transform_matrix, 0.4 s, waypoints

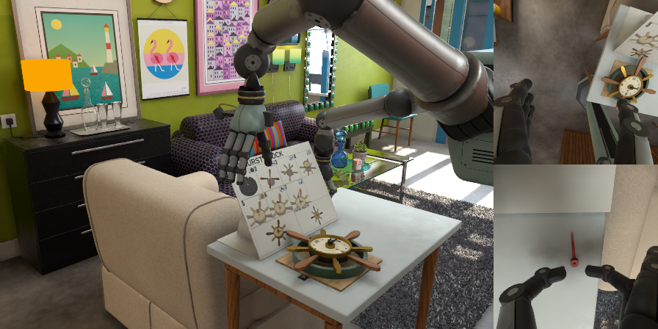R 682 -315 24, 4 0 -100, 100 -1 4, 25, tips 0 -22 129, 23 103 129, 0 21 130, -23 102 129. L 478 365 350, 0 0 -100, 9 -100 0, 126, tips 0 76 145, 23 -74 147, 0 -74 147, -23 -74 147. Base. Camera -109 1091 640, 61 -74 -29, -77 -64 1
right matrix: 0.009 0.999 0.039 0.682 1.000 -0.009 0.003 -0.315 0.003 0.039 -0.999 0.024; gripper: 0.025; thumb: 0.000 -0.022 0.129; index: 0.023 0.103 0.129; middle: 0.000 0.021 0.130; ring: -0.023 0.102 0.129
left matrix: 0.996 0.094 -0.002 0.478 0.094 -0.996 0.003 0.365 -0.002 -0.003 -1.000 0.350; gripper: 0.126; thumb: 0.000 0.076 0.145; index: 0.023 -0.074 0.147; middle: 0.000 -0.074 0.147; ring: -0.023 -0.074 0.147
base: 0.000 0.000 0.000

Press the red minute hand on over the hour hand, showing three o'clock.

right matrix: 0.008 0.999 0.038 0.683 1.000 -0.009 0.002 -0.315 0.003 0.038 -0.999 0.023; middle: 0.000 0.020 0.130
left matrix: 0.996 0.094 -0.002 0.478 0.094 -0.996 0.003 0.364 -0.002 -0.004 -1.000 0.351
